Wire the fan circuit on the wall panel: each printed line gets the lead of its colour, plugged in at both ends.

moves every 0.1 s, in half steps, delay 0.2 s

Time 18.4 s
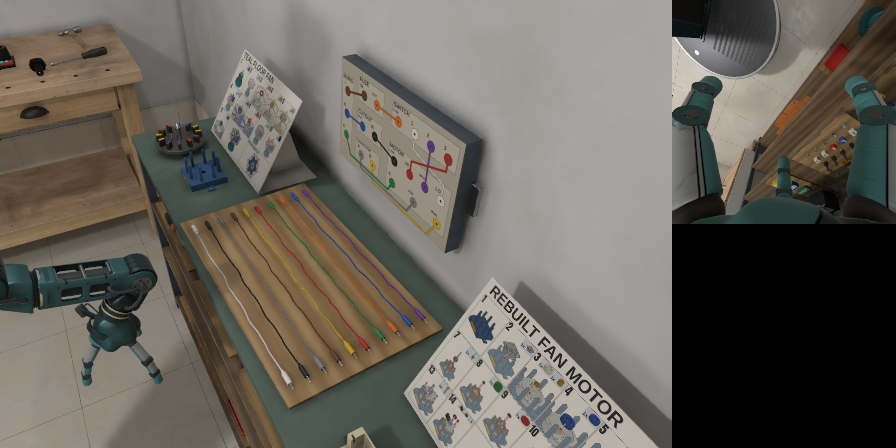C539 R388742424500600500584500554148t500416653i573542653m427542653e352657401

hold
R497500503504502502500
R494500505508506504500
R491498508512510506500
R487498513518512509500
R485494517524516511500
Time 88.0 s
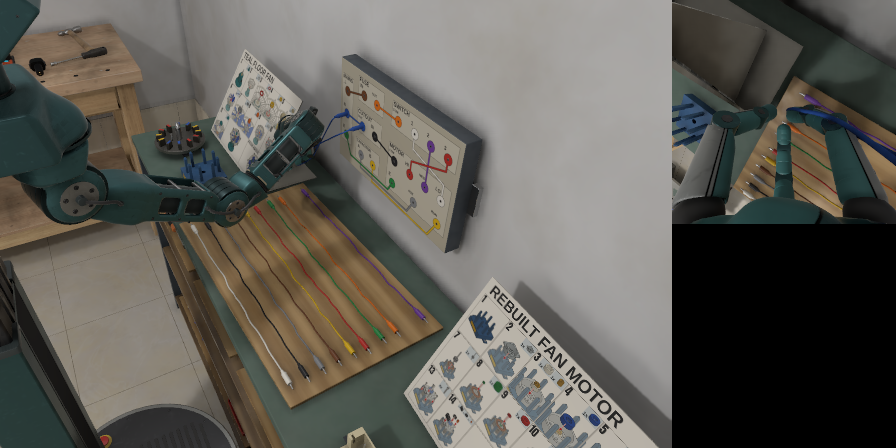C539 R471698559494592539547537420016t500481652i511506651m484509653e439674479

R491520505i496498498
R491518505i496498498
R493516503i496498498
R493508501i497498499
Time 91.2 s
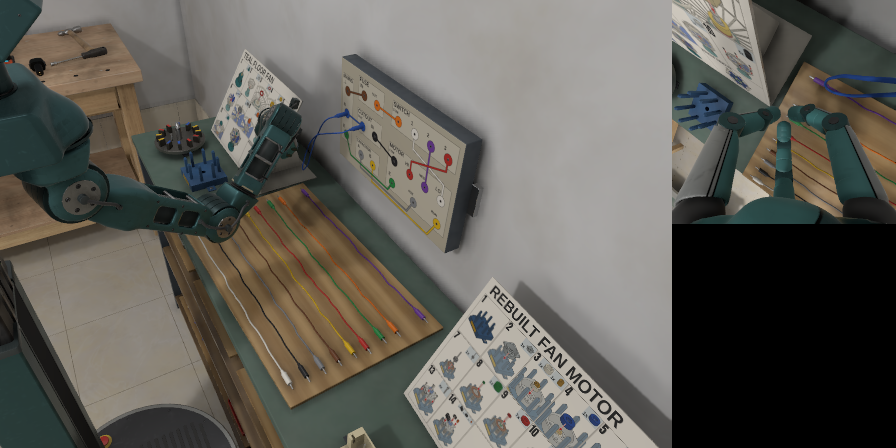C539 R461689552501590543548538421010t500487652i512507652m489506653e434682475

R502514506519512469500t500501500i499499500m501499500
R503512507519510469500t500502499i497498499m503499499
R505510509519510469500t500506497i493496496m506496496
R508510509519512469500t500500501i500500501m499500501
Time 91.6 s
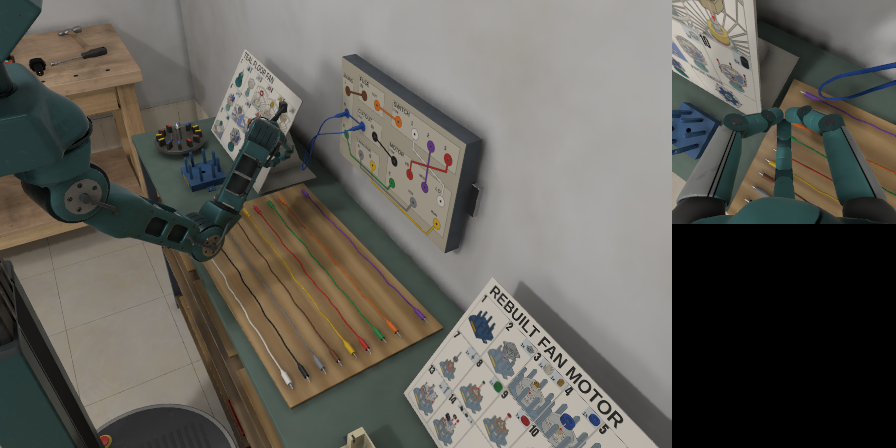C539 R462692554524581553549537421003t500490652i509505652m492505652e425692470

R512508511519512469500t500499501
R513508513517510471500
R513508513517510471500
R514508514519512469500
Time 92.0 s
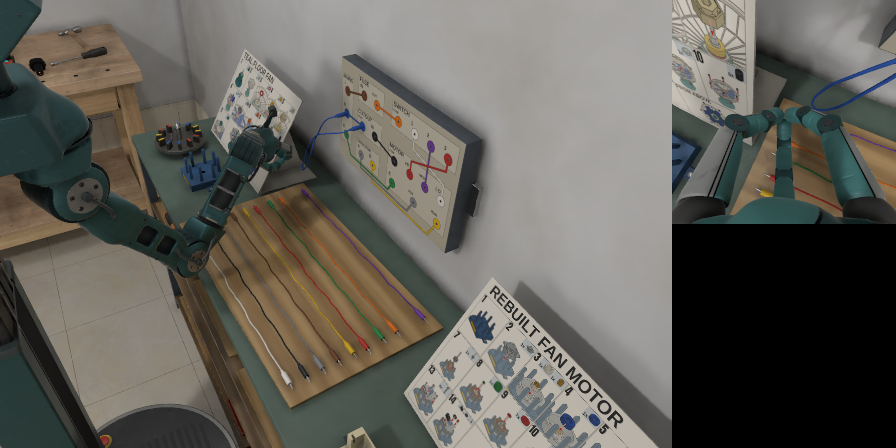C539 R464693556545566560551536422003t500490653i509505653m492505653e416699465

R516506513520512471500
R516504513520510471500
R519504513519510469500
R524506517517510473500
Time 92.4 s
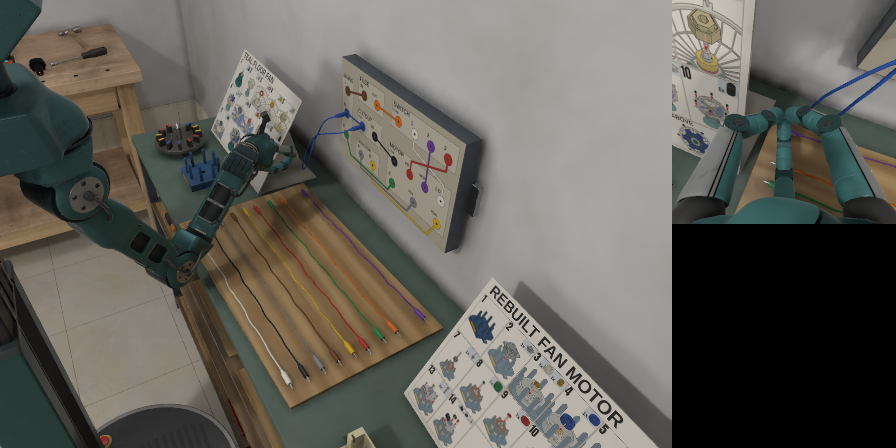C539 R468694559562546563553535423003t500490652i509505653m491505653e410703460

R546508522510506484500
R569508524
R579514505
R575522478
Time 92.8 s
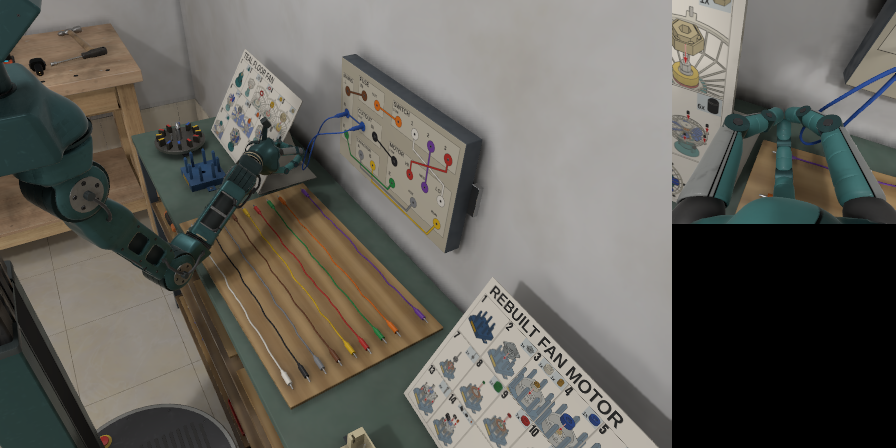C539 R476695563572530563554533423003t500490652i509505653m491505653e409704459

R567524453500500500500
R557522441
R548522438
R540518442
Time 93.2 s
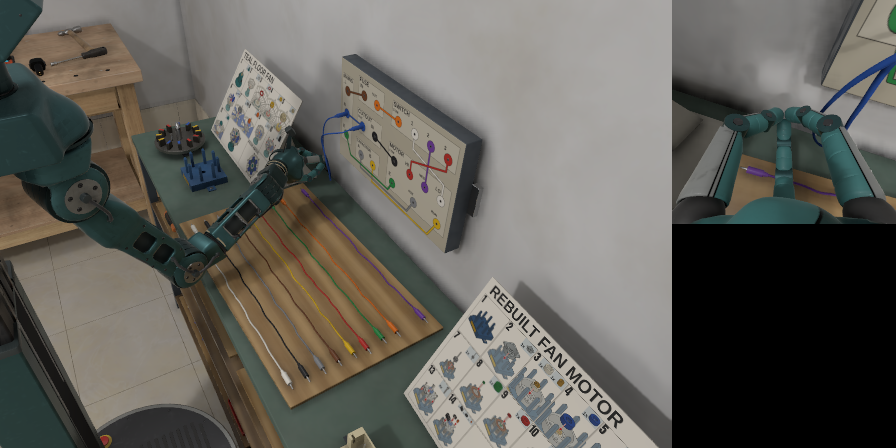C539 R491699557572530563554533423003t500490653i509505653m491505653e416702460

R533512452
R524508465
R512504483
R503502495
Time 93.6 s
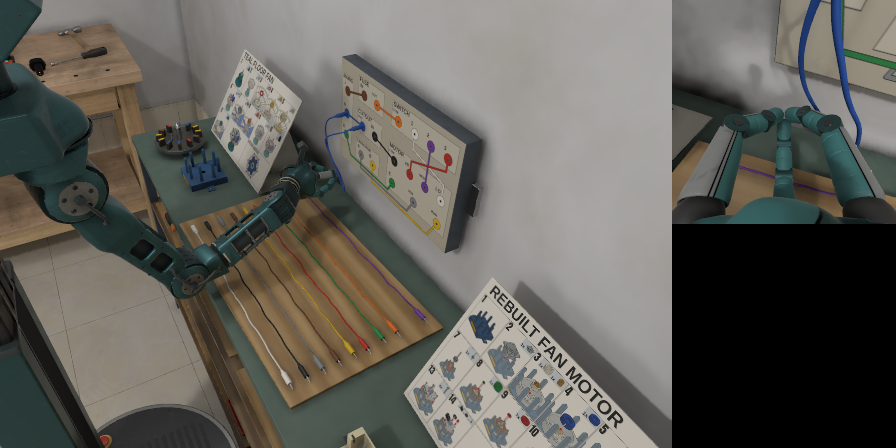C539 R499703546571530563554534423003t500490652i509505653m491505653e418704453

hold
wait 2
R483494498497500503500t500495500i504502500m496503500
R466488496494498505500t500491500i507504500m493504500
R455484498486496511500
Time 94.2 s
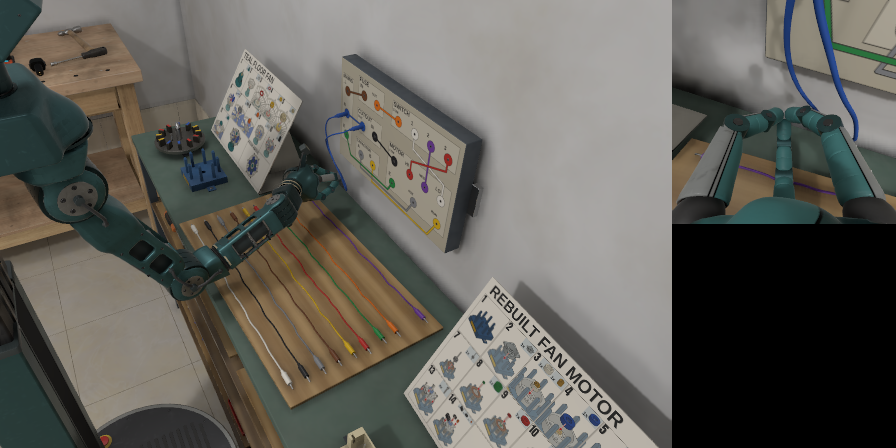C539 R500703544572530563554533423003t500490652i509505653m491505653e418704452

R455484498480496516500
R458482498476494522500i502501500
R458484498473494524500
R456484500470494527500
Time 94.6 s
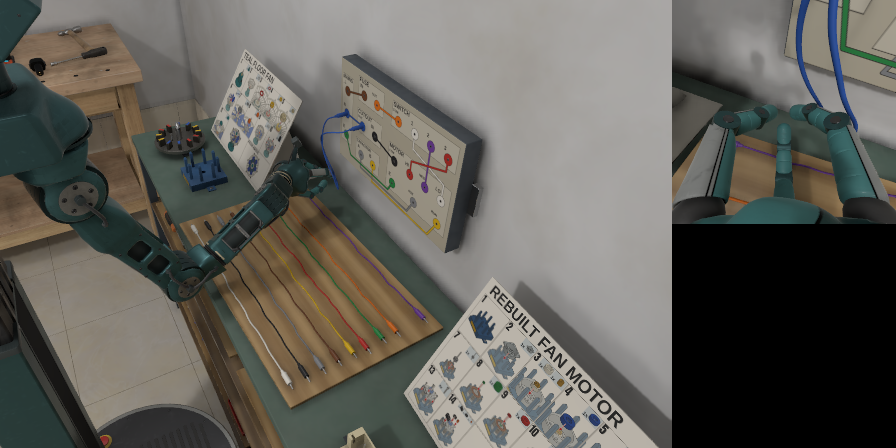C539 R491700544568541561553530421019t500482652i515509653m485509653e416705453

R456484500470494527500
R456484500470492527500
R456486500469492525500
R457488501469494525500
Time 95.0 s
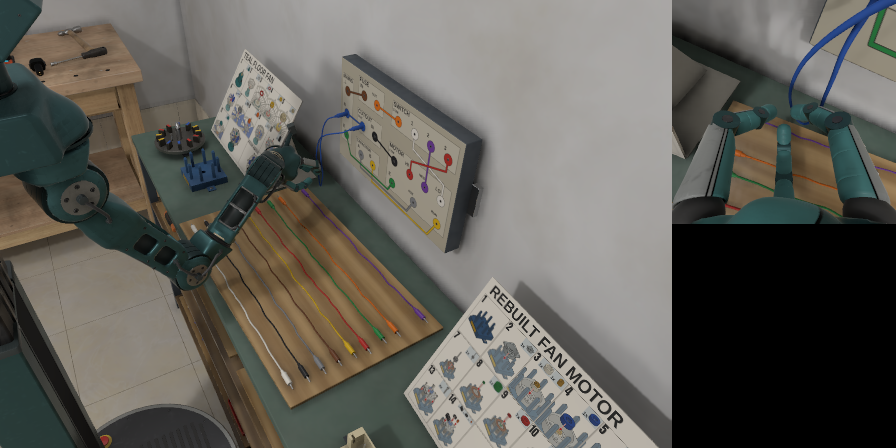C539 R482698543555564554552524418020t500481652i516509653m485509653e420701459

R457490504470494527500
R457494507470492527500
R458502511472492525500
R470518514472492525500
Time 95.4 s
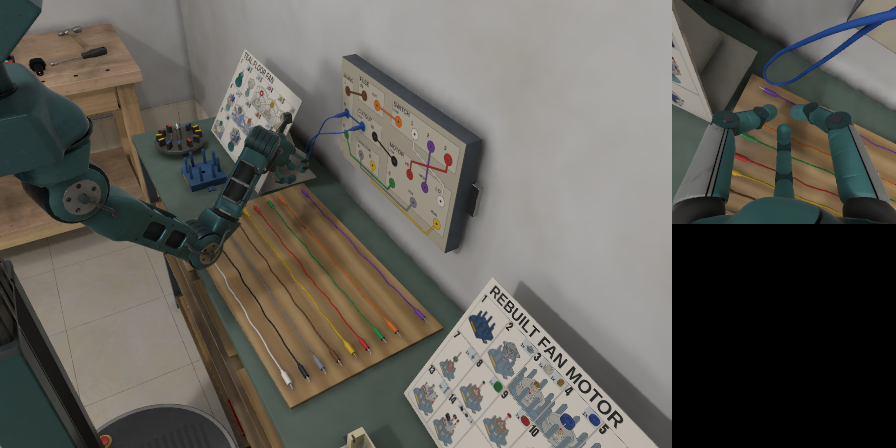C539 R472696544539583540552516416020t500481652i516509653m485509653e425693468

R483534514470494527500
R493542513469494525500
R499544511470492524500
R502546509476492522500
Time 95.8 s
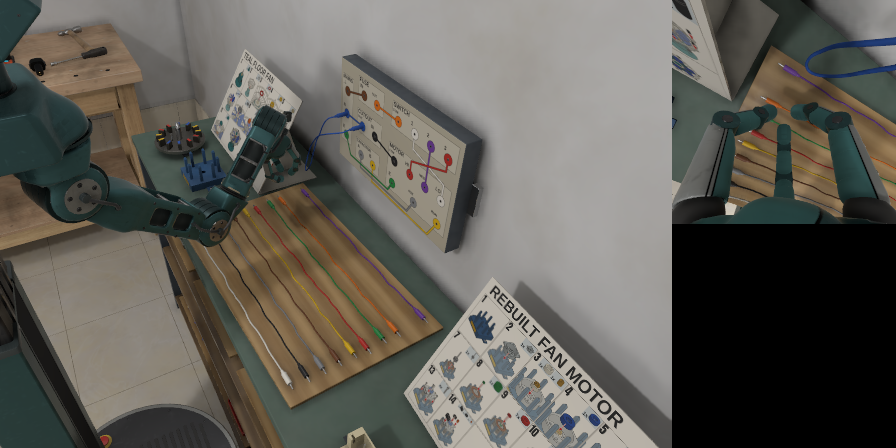C539 R465700546519595523554509416020t500481652i516509653m485509653e429685477

R503546503480496519500
R501544502486498514500
R501538502492498506500
R500524500497498503500
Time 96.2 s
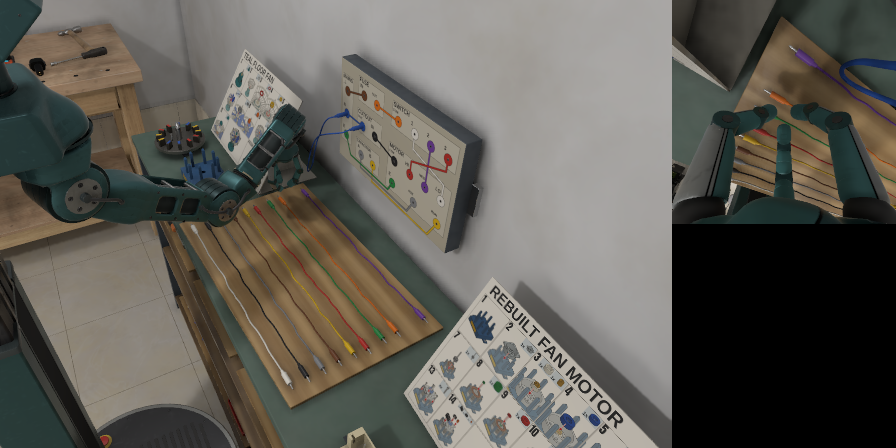C539 R464710547502600505557503418020t500481653i516509653m485509653e434676482

hold
hold
hold
hold
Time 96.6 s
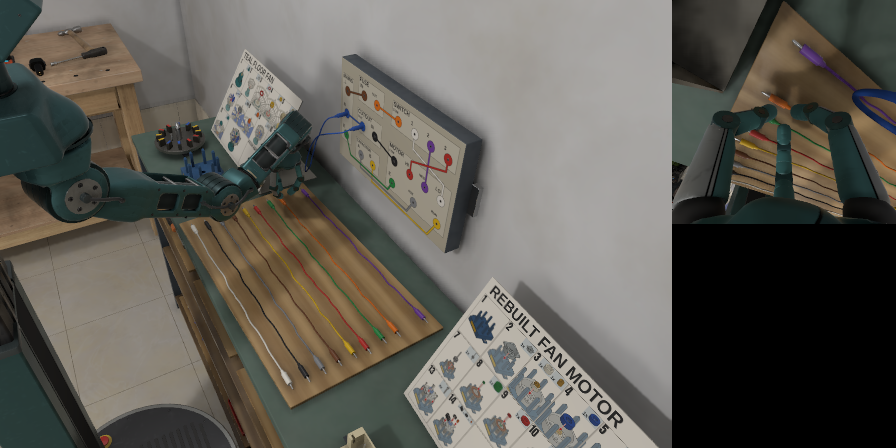C539 R464715547499600501558502418020t500481652i516509653m485509653e434674483

Rt500489500i498499500m502499500
Rt500484500
Rt500483500
Rt500487500
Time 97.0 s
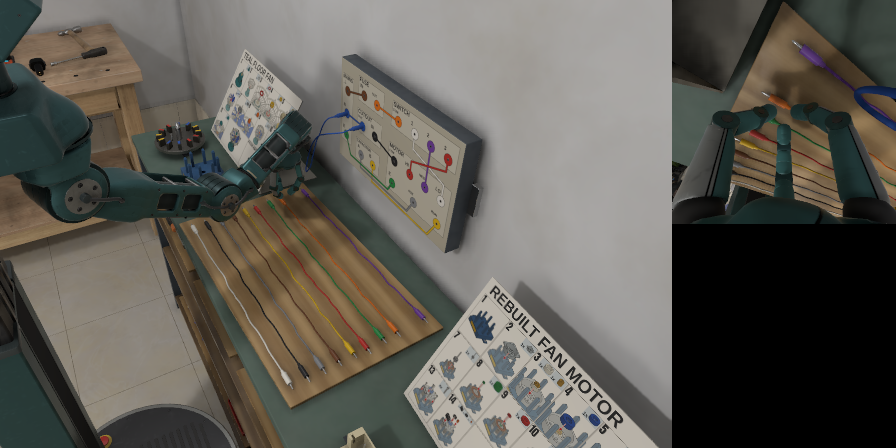C539 R464715547499600501558502418021t500479653i516509653m485509653e434674483

hold
hold
hold
hold
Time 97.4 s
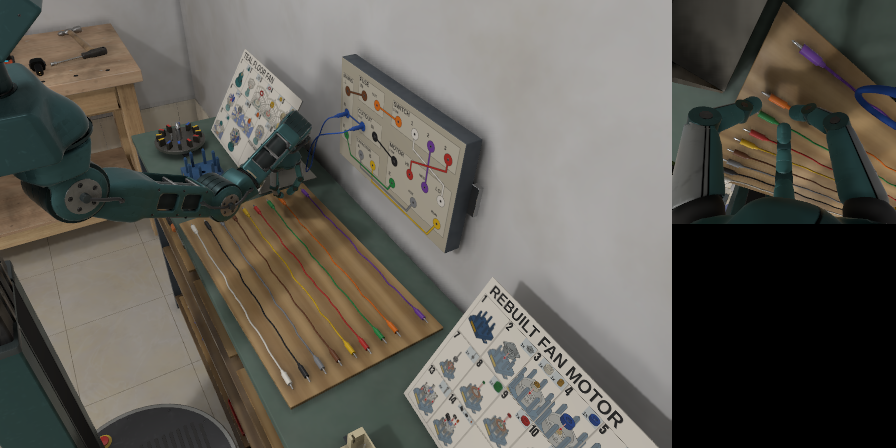C539 R464715547499600501558502418031t500461653i514508653m486508653e434674483

hold
R500510500500502500500
R500520500500506500500
R497526500500506500500
R497526500502506499500
R499524498
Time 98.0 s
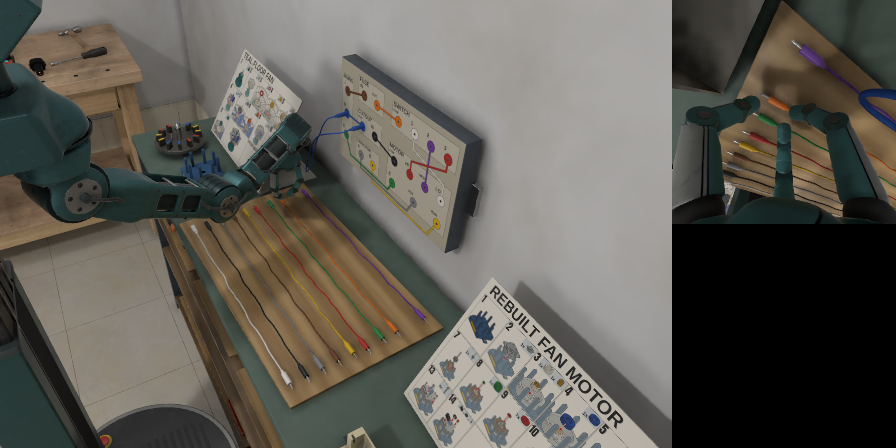C539 R464717547499600501556502417032t500459653i514508653m486508653e434675482

R502520499
R502518499
R500514500
hold
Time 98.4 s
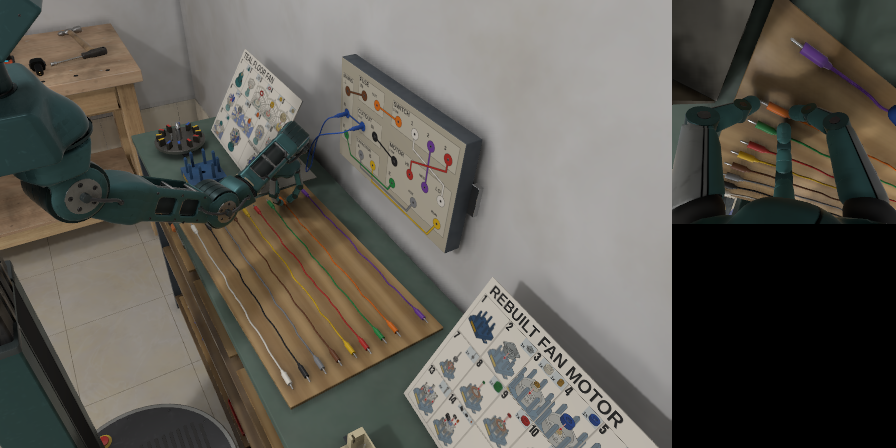C539 R464722547499600502554502416032t500459653i514508653m486508653e433677481

hold
Rt500501499
Ri500500499m499500499
hold
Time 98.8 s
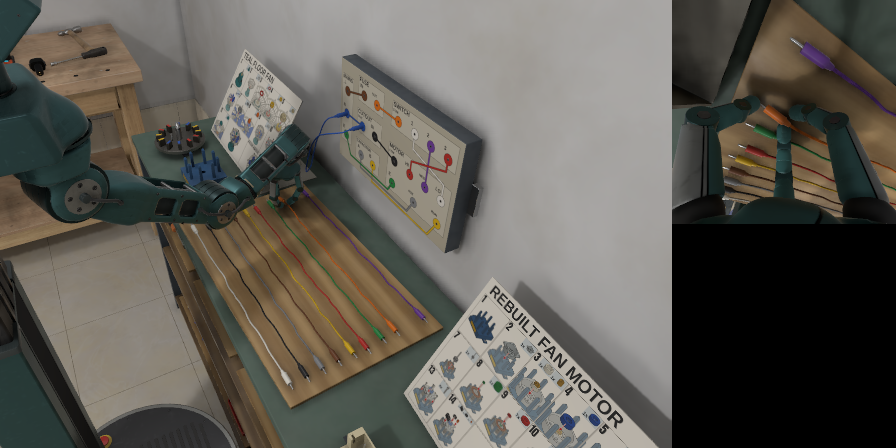C539 R464723547499600502554502416032t500459653i514508653m486508653e433678481

hold
Rt500499501
Rm499500501
Rt500499502i500500501m500500501
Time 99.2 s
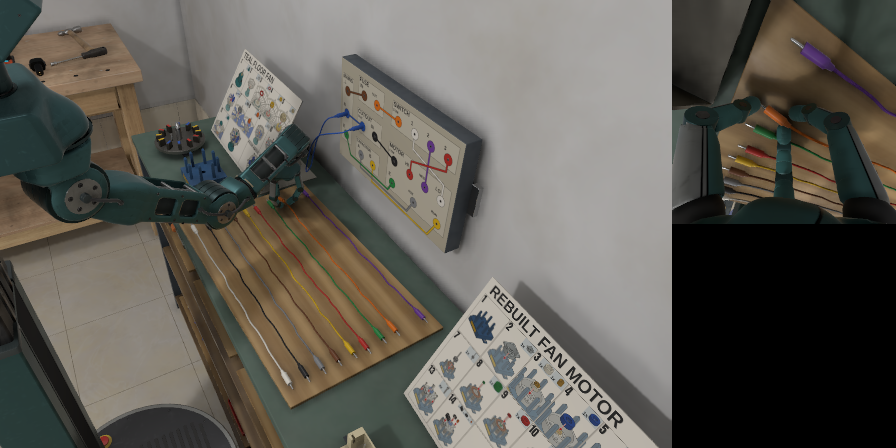C539 R464723547499600502554502416031t500460652i514508652m486508652e433678481

Rt500500501i495497501m506497501
Rt500501500m508495500
Ri493496500m508495500
Rt500501499i493496499m509495500
R500504500t500500499i492495498m509495498
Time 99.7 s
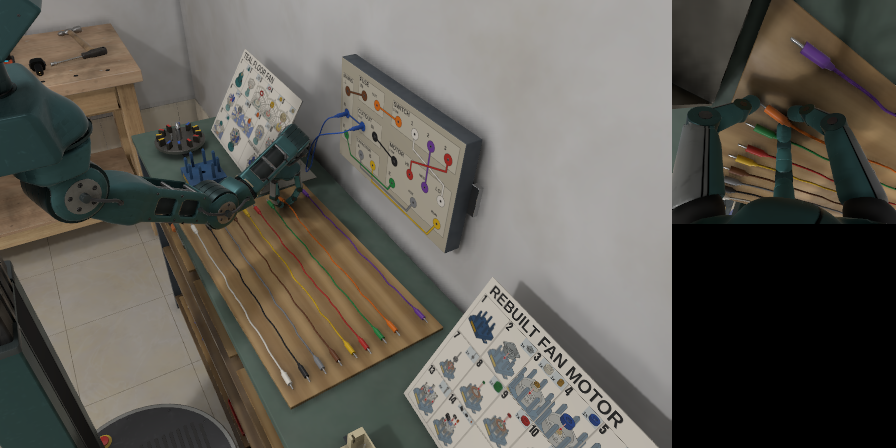C539 R464723547499600502554502416028t500459653i511506653m489506653e433678481

Rt500500498i492496496m506496497
Rt500500499i499499498m501500497
Ri502501499m495503499
Rt500501501i503502500m496502499
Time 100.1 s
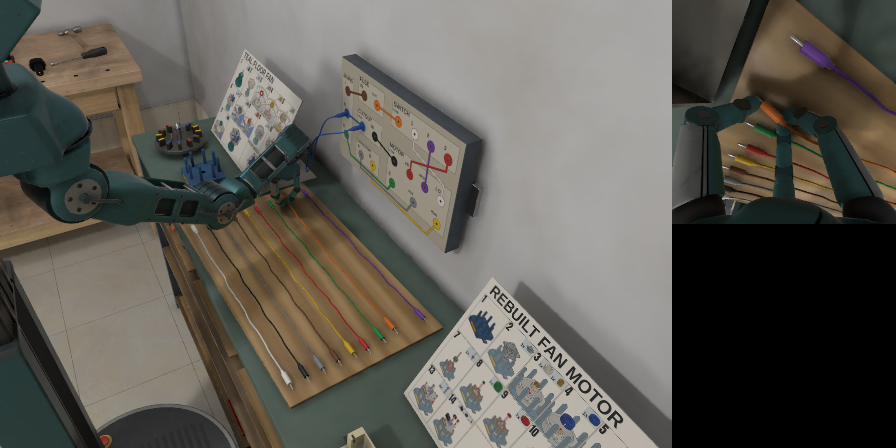C539 R464723547499600502554502416018t500459652i506503653m496502653e433678481

Rm497502500
Rt500502502i502501501m499501501
Ri503502502
Ri503502502
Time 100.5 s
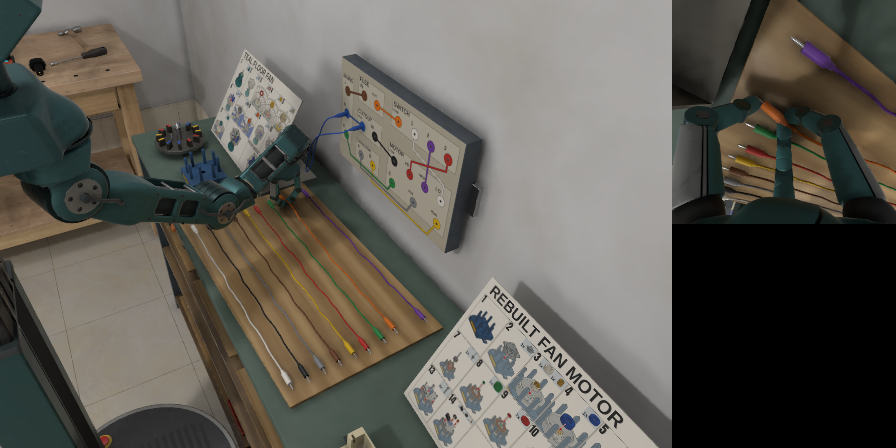C539 R464723547499600502554502416022t500460652i508505652m492505652e433678481

R502500499504500502500t500500499i504502502
R502498499518500509500t500499498
R503496497524500511500t500498498
R503498497516500507500t500498500i502501501
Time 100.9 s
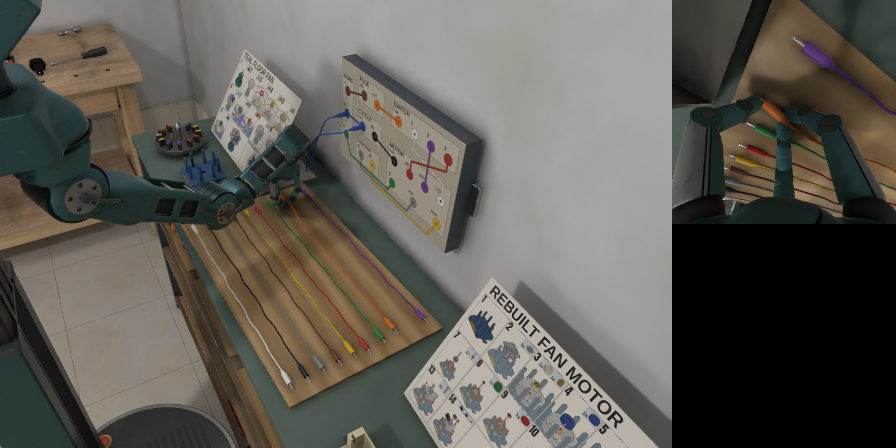C539 R464723547499600503554503416023t500461653i509505653m491505653e433678481

R500498500i501500500
R498500501i498499499
hold
Ri498499499
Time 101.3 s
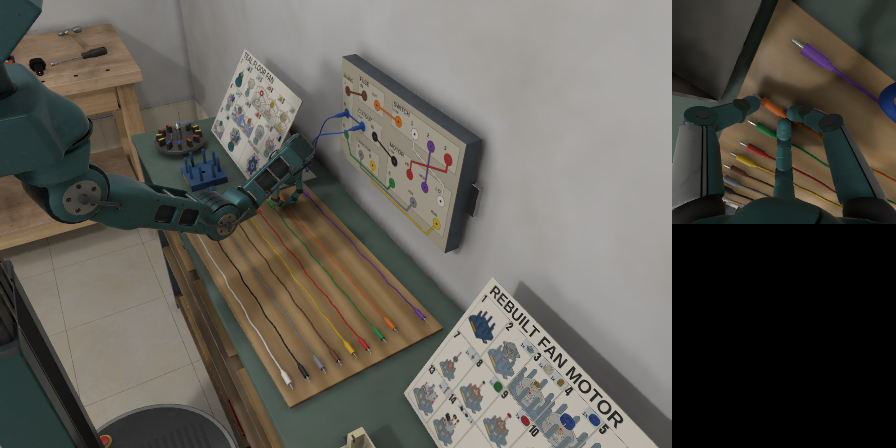C539 R464722547494599515553516417026t500459652i511507654m491505653e433682476

hold
R502500499501500502500t500502500i498499500m502499500
R500498497512500506500t500505500i495497500m505497500
R500496497524500511500
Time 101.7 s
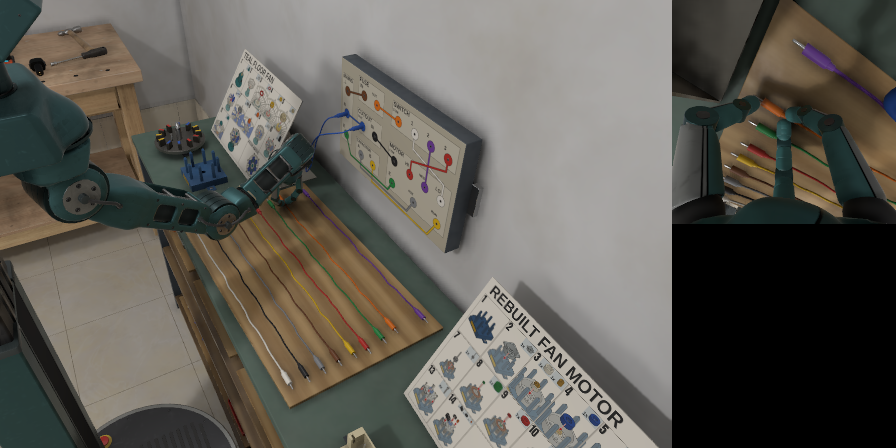C539 R464723547494599514553515417025t500459652i510506653m491505653e433682476

R500496497534498514500t500505500i497498499m502499499
R500496497537498517500t500505500i499500499m500500499
R502498496537498517500t500505500
R503498497535496515500t500505500
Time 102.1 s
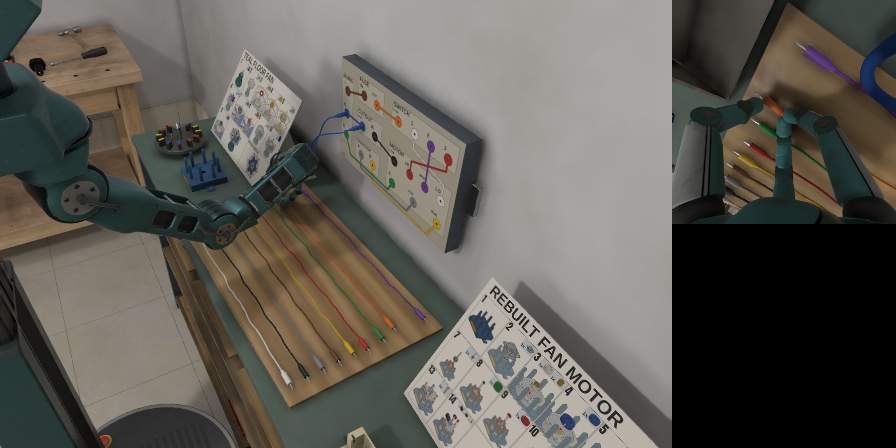C539 R464722547488595529552531421016t500464652i506504653m495503653e434686471

R500498497535496515500t500505500
R500498497534496516500t500505500
R500500497534496516500t500505500
R502498499535494515500t500505500
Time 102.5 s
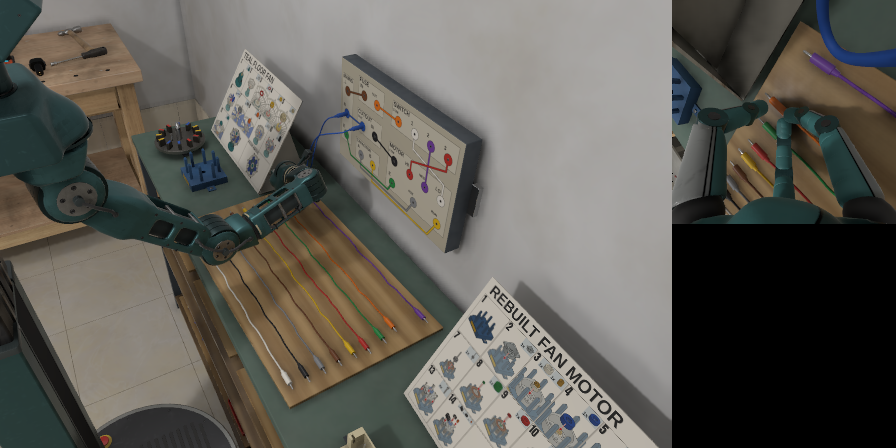C539 R464721547478582553550556434014t500470652i508504653m493504653e434690464

R500500500537494517500t500505500
R500500500535494515500t500505500
R500500500523496510500t500505500
R500500500t500505500
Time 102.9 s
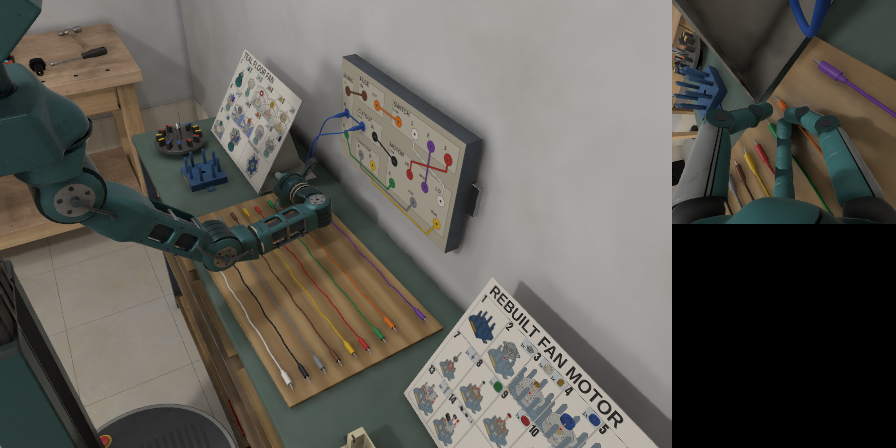C539 R464720547467563570544576453010t500477652i508504653m493504653e437690461

Rt500505500
R499500498500500500500t500505500
Rt500505500
R500500500t500505500
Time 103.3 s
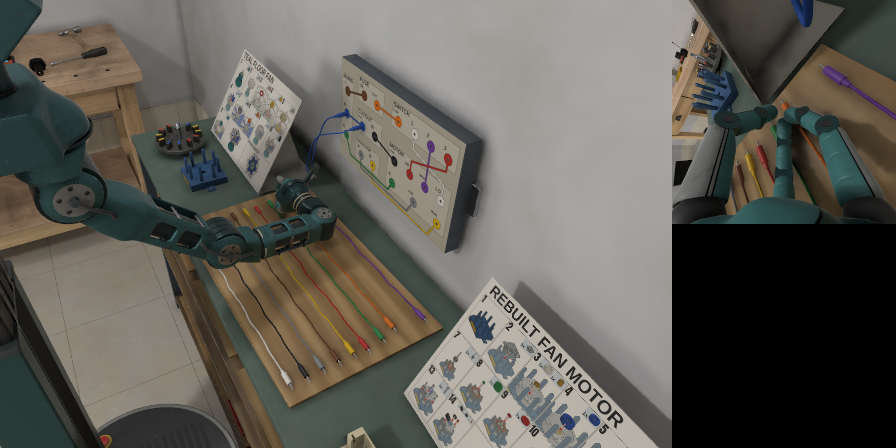C539 R464720547463554576542582462006t500483652i508504653m493504653e439688461

Rt500505500
Rt500505500
R497494500t500505500
R496484498i498499499m501499499
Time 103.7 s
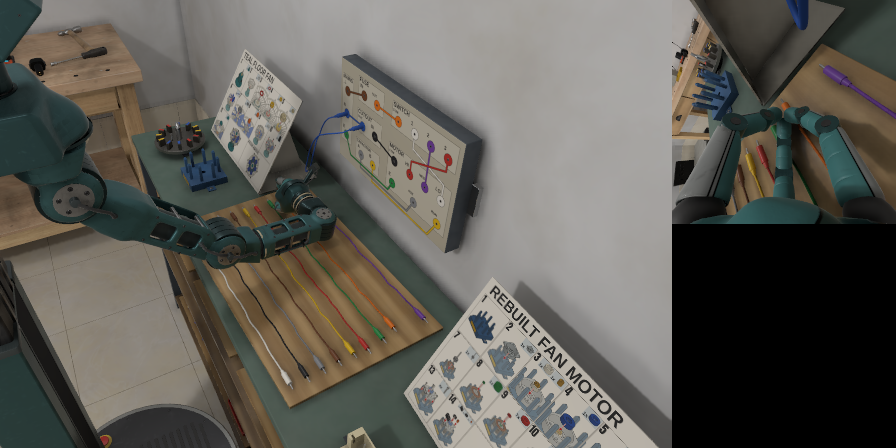C539 R464720547463554576542583462002t500489653i508504653m493504653e439688461

R493476495t500504498i493496497m506496497
R489470493m507496497
R491476495
hold
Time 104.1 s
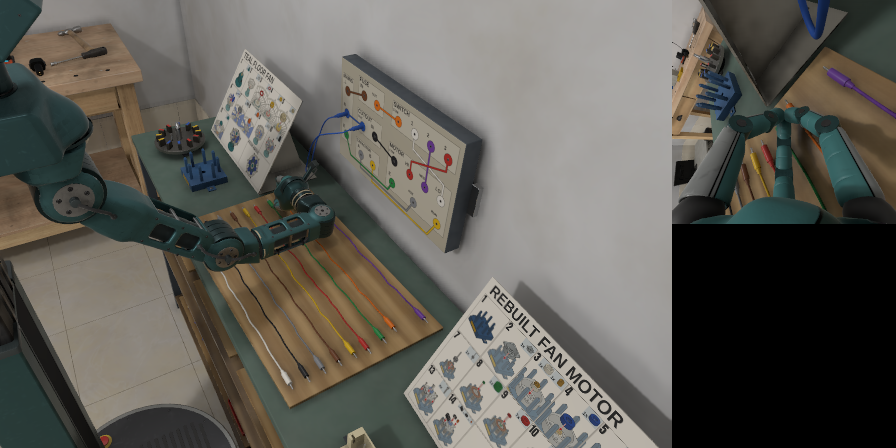C539 R463717547464554576542582462000t500492653i507504653m493504653e437690460

Rt500504498
hold
hold
hold
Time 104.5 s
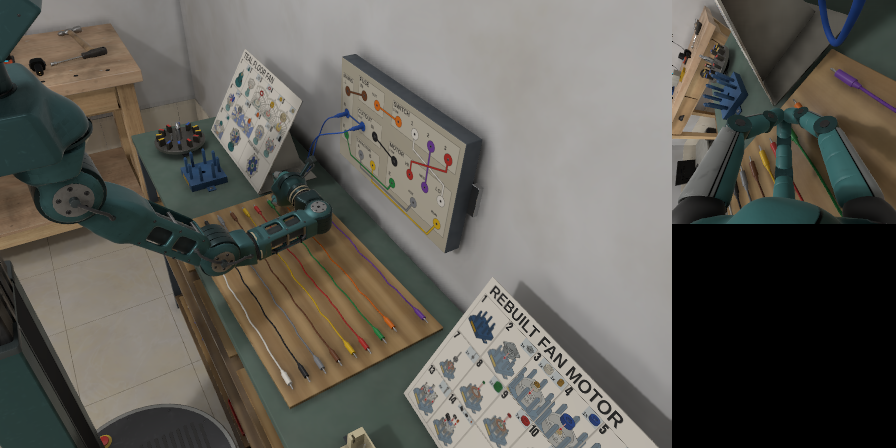C539 R462714546464554576542582462000t500492653i507504653m493504653e435692459

R500492500t500503498i495497497m505497497
R500486500t500498499i500500498m499500498
R500488500496500498500t500491500i508505499m491505499
R501494502489500496500t500488500i512507500m488507500
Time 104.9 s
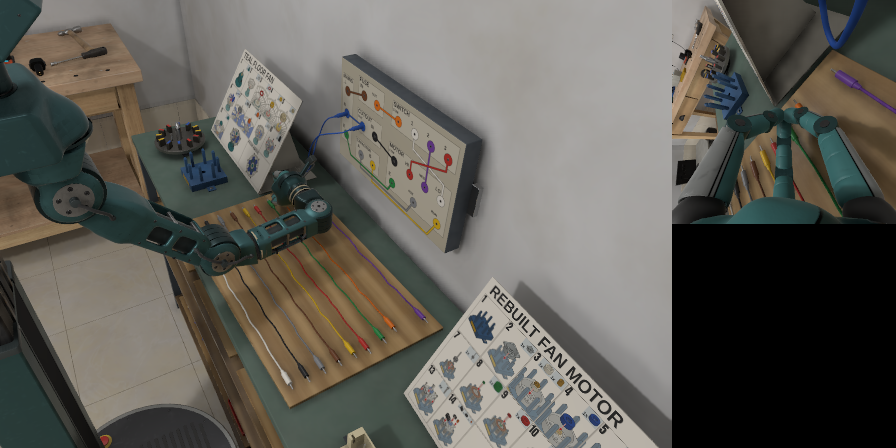C539 R462713546463554576542582462000t500492653i507504653m493504653e435692459

R501498502481502492500i510506500
R503498503476502489500
R501498502471502487500t500498500m498501500
R503496503467502485500
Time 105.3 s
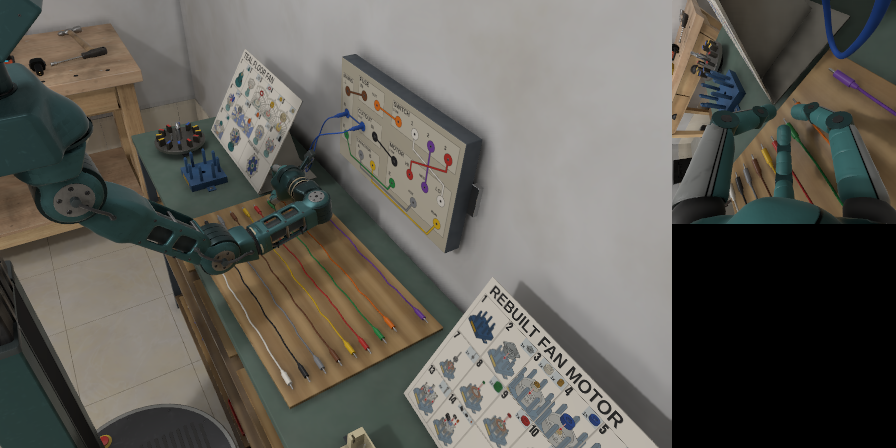C539 R462712546466562571544577454023t500480652i517510652m483510653e435691460

R503498503466504484500
R503498503466504484500
R501498504466502484500
R501498504466502484500
